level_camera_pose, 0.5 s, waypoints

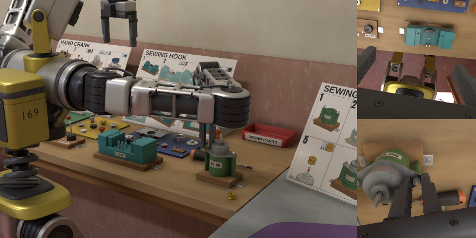R 82 506 1330, 0 100 0, -92 0 38, 15. L -183 241 1525, 0 100 0, 75 0 -66, 110. Base. Camera 608, 0 31 95, 100 0 0
R521627583500600500408500538015 L454560631500600500575500434110 B500500500

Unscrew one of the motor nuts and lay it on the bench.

R520625583500600500451500587015
